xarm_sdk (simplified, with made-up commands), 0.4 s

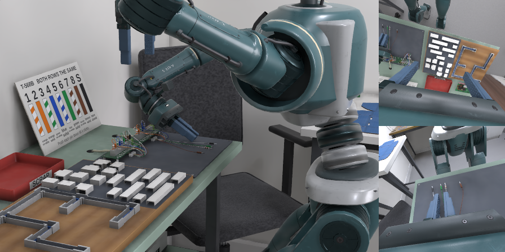R 357 -154 833, -83 2 -55, 2 100 0, 11. L 353 200 1126, 0 0 -100, 0 100 0, 110. Base. Camera -212 1418 1376, 33 -90 -29, -94 -35 1
right.set_servo_cartesian([356.8, -153.9, 833.4, -179.8, -56.5, 178.5])
right.set_gripper_position(82)
left.set_servo_cartesian([353.5, 199.8, 1125.9, -180.0, 0.0, -179.9])
left.set_gripper_position(850)
base.move(0.0, 0.0, 0.0)

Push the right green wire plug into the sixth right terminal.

right.set_servo_cartesian([334.9, -155.4, 829.7, -188.6, -58.9, 186.8])
left.set_servo_cartesian([353.8, 199.8, 1125.7, -180.0, 0.0, -179.9])
base.move(-0.2, -0.1, 0.0)
